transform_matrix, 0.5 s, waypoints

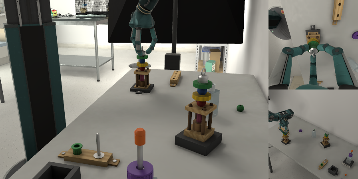R 401 345 163, -1 1 -100, 97 22 -1, 30, tips 0 -23 153, 20 12 153, -20 12 153. Base. Camera 1336 -190 372, -83 44 -33, 47 88 -1
matrix: -0.224 0.975 -0.007 0.401 0.974 0.224 0.007 0.345 0.008 -0.005 -1.000 0.163; gripper: 0.030; thumb: 0.000 -0.023 0.153; index: 0.020 0.012 0.153; middle: -0.020 0.012 0.153
base: 0.000 0.000 0.000

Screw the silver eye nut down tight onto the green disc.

matrix: -0.147 0.989 -0.001 0.402 0.989 0.147 0.005 0.346 0.005 0.000 -1.000 0.163; gripper: 0.007; thumb: 0.000 -0.017 0.151; index: 0.014 0.008 0.151; middle: -0.012 0.007 0.150
